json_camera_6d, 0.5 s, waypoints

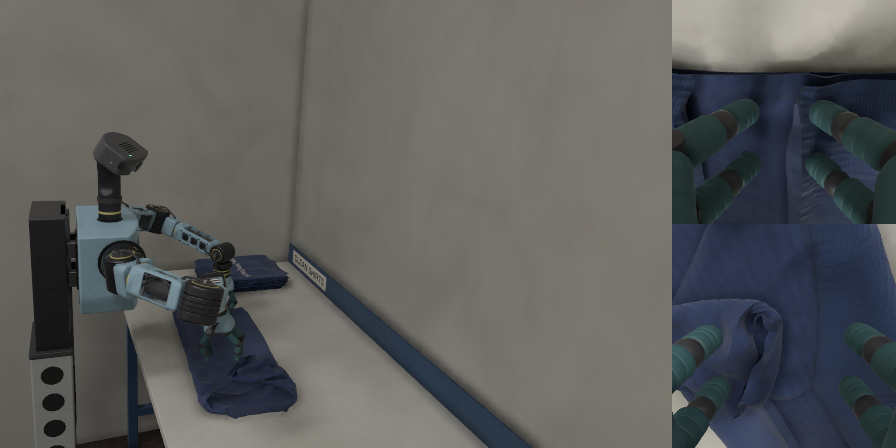R -326 378 1720, 7 95 31, -99 4 11, 70, tips 18 -43 131, 19 43 131, -19 43 131, -19 -43 131. L -419 313 2152, -9 96 27, 92 -2 38, 28, tips 18 22 131, 19 -22 131, -19 -22 131, -19 22 131. Base. Camera 1750, 9 -96 -27
{"right": {"position": [-0.326, 0.378, 1.720], "rotation": [-0.088, 0.313, -0.946, -0.993, 0.043, 0.106], "gripper": 0.070, "thumb": [0.018, -0.043, 0.131], "index": [0.019, 0.043, 0.131], "middle": [-0.019, 0.043, 0.131], "ring": [-0.019, -0.043, 0.131]}, "left": {"position": [-0.419, 0.313, 2.152], "rotation": [-0.371, -0.287, 0.883, 0.925, -0.025, 0.380], "gripper": 0.028, "thumb": [0.018, 0.022, 0.131], "index": [0.019, -0.022, 0.131], "middle": [-0.019, -0.022, 0.131], "ring": [-0.019, 0.022, 0.131]}, "base": [0.000, 0.000, 0.000]}

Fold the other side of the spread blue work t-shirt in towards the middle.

{"right": {"position": [-0.255, 0.361, 1.632], "rotation": [0.282, 0.286, -0.916, -0.956, 0.001, -0.294], "gripper": 0.070, "thumb": [0.018, -0.043, 0.131], "index": [0.019, 0.044, 0.131], "middle": [-0.019, 0.043, 0.131], "ring": [-0.019, -0.044, 0.131]}, "left": {"position": [-0.438, 0.251, 2.165], "rotation": [-0.371, -0.287, 0.883, 0.925, -0.023, 0.380], "gripper": 0.029, "thumb": [0.018, 0.022, 0.131], "index": [0.019, -0.023, 0.131], "middle": [-0.019, -0.022, 0.131], "ring": [-0.019, 0.023, 0.131]}, "base": [0.000, 0.000, 0.000]}
